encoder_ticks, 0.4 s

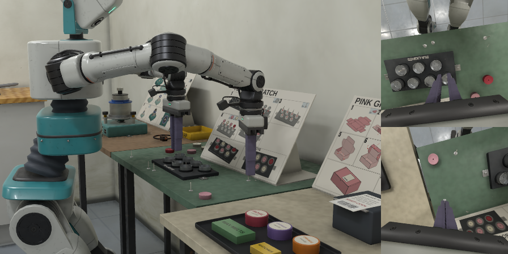R joints 105 36 -121 76 -73 72 -141, 556 -266 859, 1 0 -100, 8 100 0, 1. L joints 85 32 -90 112 -95 90 -82, 393 95 859, 0 0 -100, -30 95 0, 17. Torso joints 320. Base. Camera 146 -1644 1242, 17 97 -18, 99 -17 -1
3242,2459,676,2912,1222,2872,440,1,3018,2410,1029,3325,972,3067,1116,17,320,0,0,2048

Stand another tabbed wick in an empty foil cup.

3266,2393,699,3034,1213,2866,597,0,3012,2320,1012,3450,958,3073,1443,17,319,0,0,2048
